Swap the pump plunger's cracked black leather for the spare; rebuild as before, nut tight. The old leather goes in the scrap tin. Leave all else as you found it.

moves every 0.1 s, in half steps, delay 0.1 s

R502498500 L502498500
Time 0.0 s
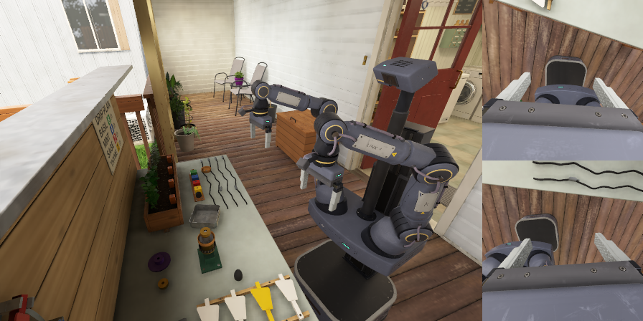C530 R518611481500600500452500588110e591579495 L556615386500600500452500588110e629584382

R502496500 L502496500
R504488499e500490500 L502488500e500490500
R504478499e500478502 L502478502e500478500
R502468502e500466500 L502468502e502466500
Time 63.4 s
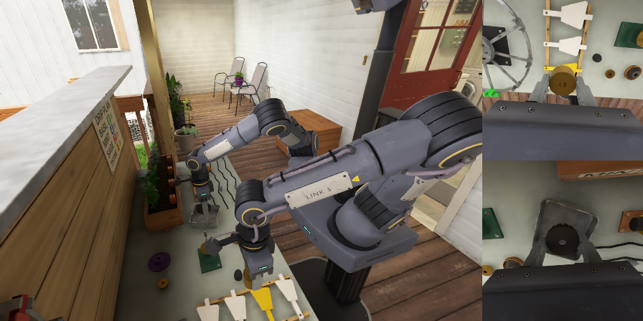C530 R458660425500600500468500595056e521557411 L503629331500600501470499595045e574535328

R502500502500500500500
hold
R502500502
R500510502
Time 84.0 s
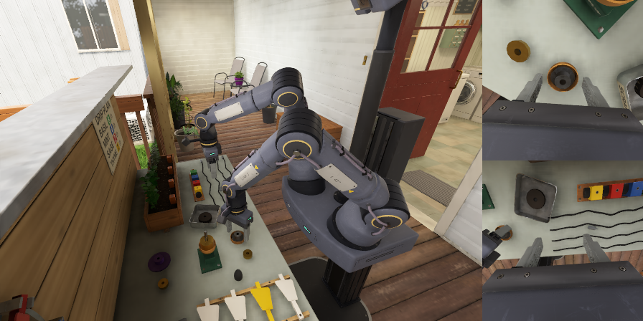C530 R466629447500600500470500595070e534539424 L492670398500600500419500559068e531551364

L502518502
hold
L502500500
L502498500500502500484
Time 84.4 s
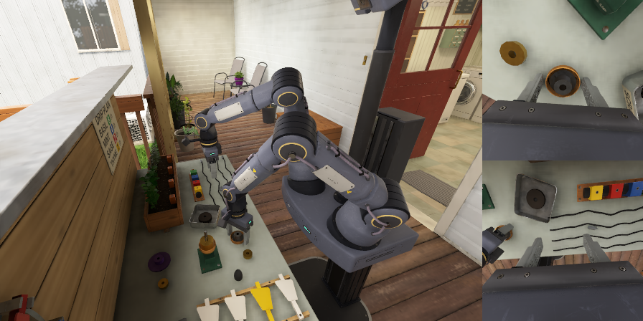C530 R466629447500600500470500595070e534539424 L492673398500600500419500559068e529554365

L502500500
hold
hold
hold
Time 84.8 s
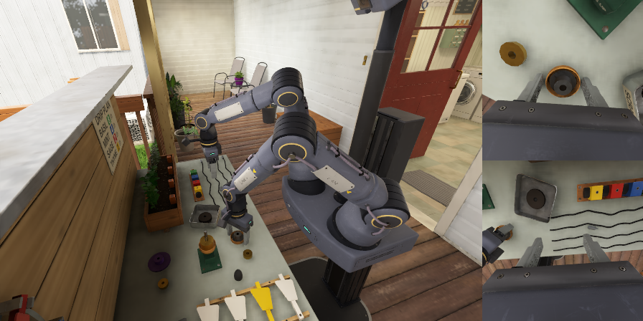C530 R466629447500600500470500595070e534539424 L492674398500600500420500559064e529554365

hold
hold
L502498500500500500494
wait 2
L502478500
L500454498500498502500
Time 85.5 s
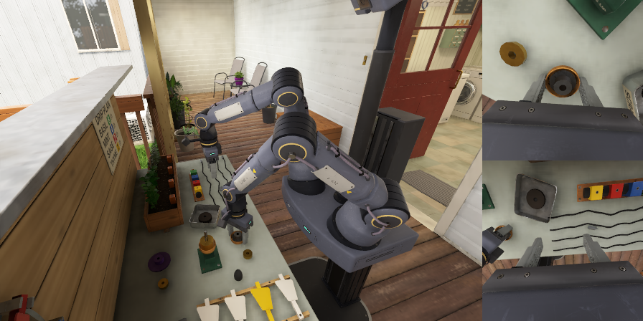C530 R466629447500600500470500595070e534539424 L492673398500600500420500559056e529554365

L495424495500494502500
L488402488500488500500
L477392479500482500500
L468398472500478500500
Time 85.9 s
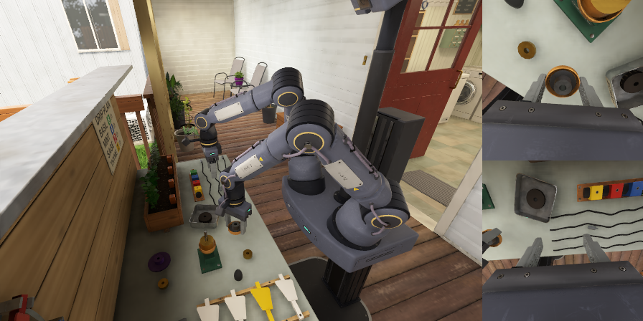C530 R466629447500600500470500595070e534539424 L490656396499600500416500554056e536546362

L454406462500476500500
L444422451500478498500e506498475
L433452441500480500500e484516476
L426478436500484500500
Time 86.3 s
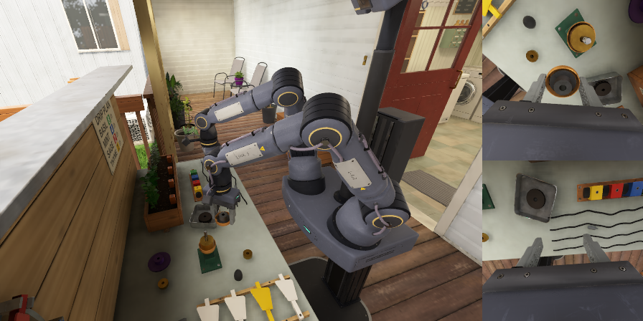C530 R466629447500600500470500595070e534539424 L479638388500600500408500540056e541542357

L437496444
L458500462
L481500482
L495498495
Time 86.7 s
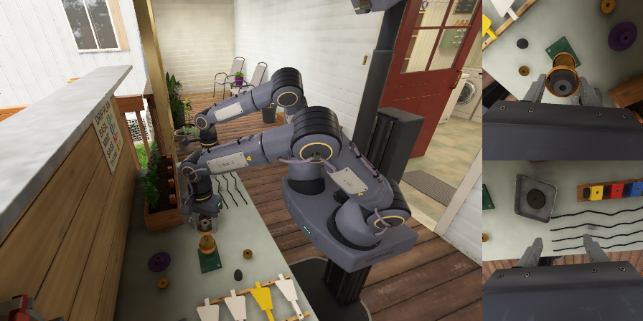C530 R466629447500600500470500595070e534539424 L467637377500600500406500535056e536547354

hold
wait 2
L502504502
L502510502
L502514500
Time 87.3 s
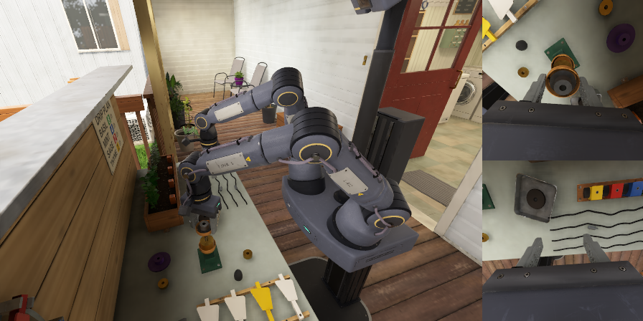C530 R466629447500600500470500595070e534539424 L467638377500600500406500535056e536548354

L502516500
L502522500
L502530502
L502536500
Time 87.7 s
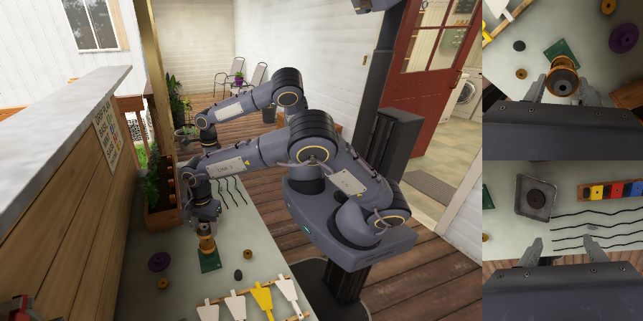C530 R466629447500600500470500595070e534539424 L467642377500600500406500535056e534549354

L502534500500498502500
L502526500
L502514502
hold
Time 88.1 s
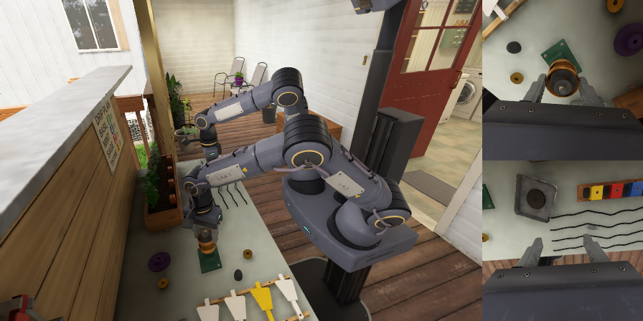C530 R466629447500600500470500595070e534539424 L467649377500600500406500534056e532552354

L502500500
hold
hold
L502498500
hold
hold
hold
L502498500500500500515
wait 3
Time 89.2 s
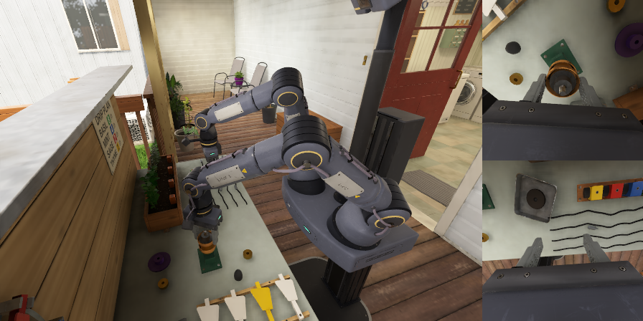C530 R466629447500600500470500595070e534539424 L467650377500600500406500534056e532552354

hold
hold
L502494502
L502478502
L506460501500498500500
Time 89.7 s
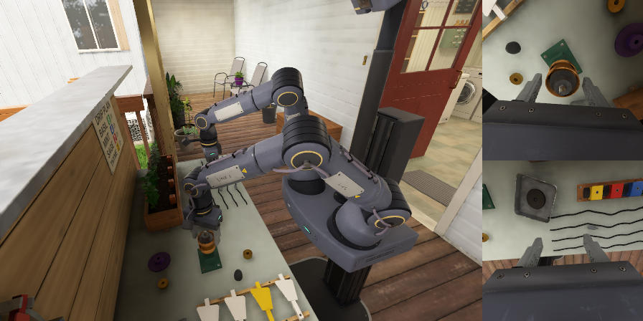C530 R466629447500600500470500595070e534539424 L467649377500600500406500534071e532552354

L514446500500488500500
L531448502500478500500
L559468504500470500500
L583494504500466500500
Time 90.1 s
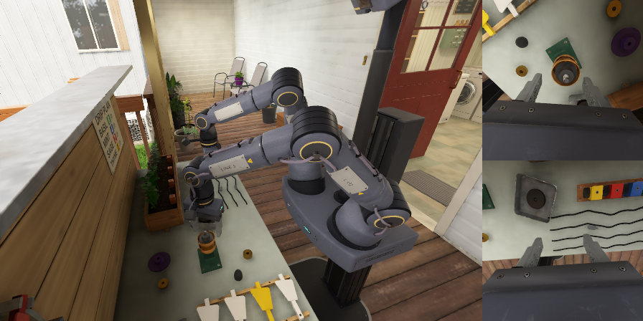C530 R466629447500600500470500595070e534539424 L470640377500600500404500526071e537546354

L593516503500462500500
L589538503500462500479
L579558503500462498500
L567572502500464498500
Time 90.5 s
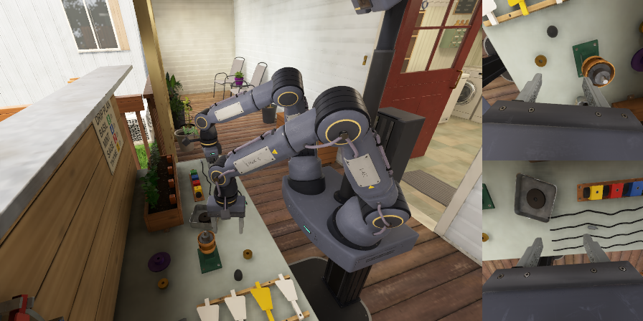C530 R466629447500600500470500595070e534539424 L488643378499600500400499500071e547538355

L555580504500464500500
L543576502500466500500
L526558500500470500500e472518516
L512538500500478500500e477516509
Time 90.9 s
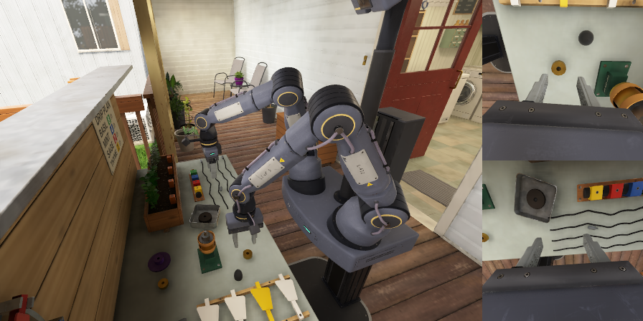C530 R466629447500600500470500595070e534539424 L500659379500600500404500474050e545539359

hold
hold
hold
hold
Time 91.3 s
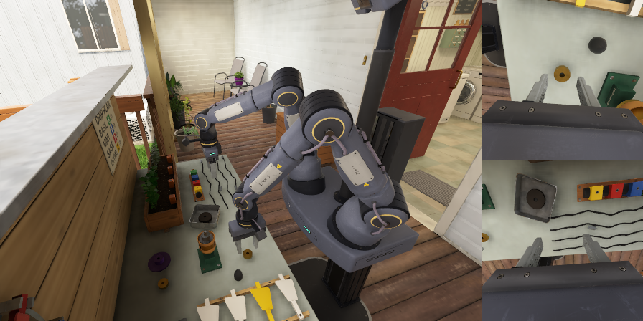C530 R466629447500600500470500595070e534539424 L501664378500600500407500464050e542541361

L502514502500496500494
L502528502500490500500
L502536502500488500500
L500536502500488500500
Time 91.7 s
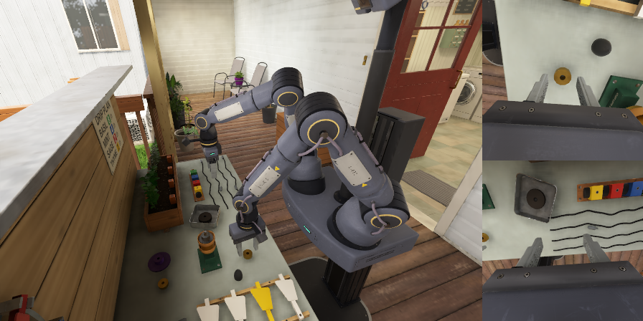C530 R466629447500600500470500595070e534539424 L501668379500600500408500460044e540542362

L502528502
L502518500
L502506500500500502500
hold
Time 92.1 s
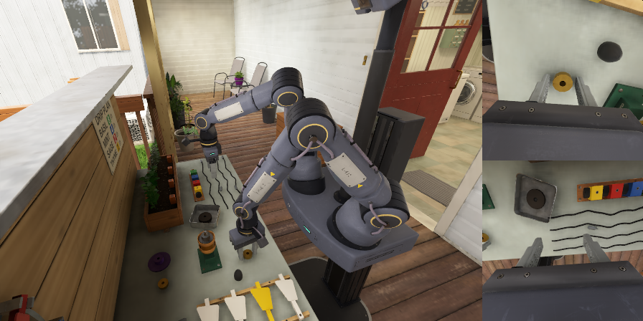C530 R466629447500600500470500595070e534539424 L501673379500600500410500456044e536546364

hold
L502500502500500500460
L502500502500500500460
L502500500500500500460
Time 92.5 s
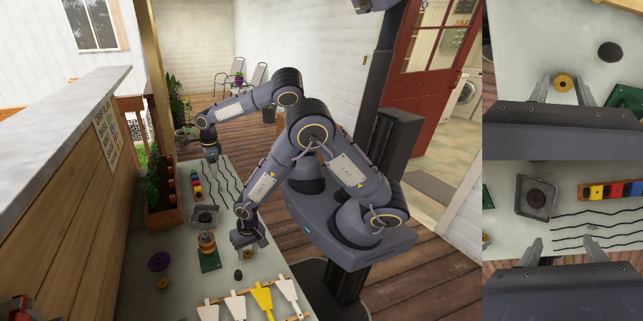C530 R466629447500600500470500595070e534539424 L501673379500600500410500456044e536546364

hold
L502498500500500500467
hold
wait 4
L500478500
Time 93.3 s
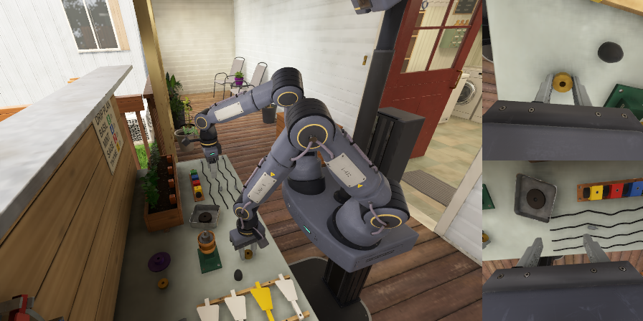C530 R466629447500600500470500595070e534539424 L501673379500600500410500456032e536546364

L498454500
L492424501500494500500
L482402499500486500500
L467394499500478500500e548466485
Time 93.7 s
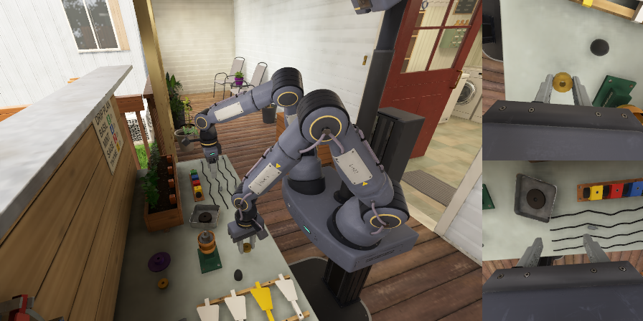C530 R466629447500600500470500595070e534539424 L499662379500600500411500453032e541541363

L455400498500474500500e531480489
L437410497498472500500e510492501
L425424497500472500500
L410452495500476500500
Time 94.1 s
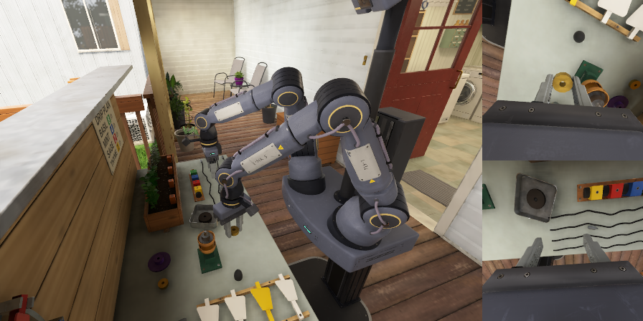C530 R466629447500600500470500595070e534539424 L488641378500600500422500437032e549536361

L402480494500482500500
L417496496500490500500
L441500496
L471500498
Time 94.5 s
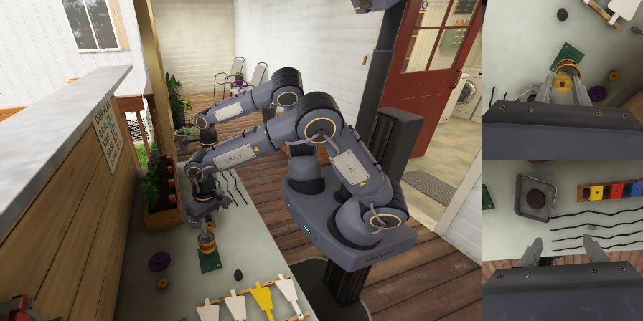C530 R466629447500600500470500595070e534539424 L469637377501600500429501429032e539542364

hold
hold
hold
L502504500
